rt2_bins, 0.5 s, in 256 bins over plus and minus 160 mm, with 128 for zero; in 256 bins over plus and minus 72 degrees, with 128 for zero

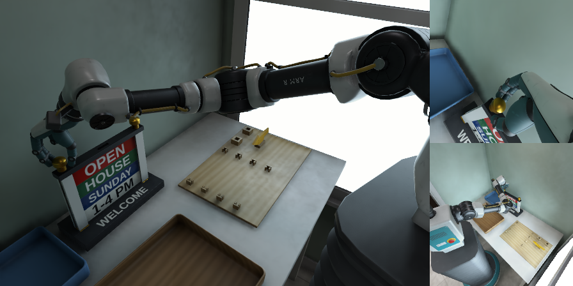R 445 -632 257, -1 -1 -100, 73 -68 0, 32, tips 14 23 124, 23 70 125, 6 71 125, -10 42 59, -21 40 54. Base. Camera 478 -2 698, -49 -65 -58, -81 58 3

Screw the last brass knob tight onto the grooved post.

0 129 128 128 128 128 199 165 128 127 128 128 128 128 128 128 128 128 126 132 127 128 130 128 128 128
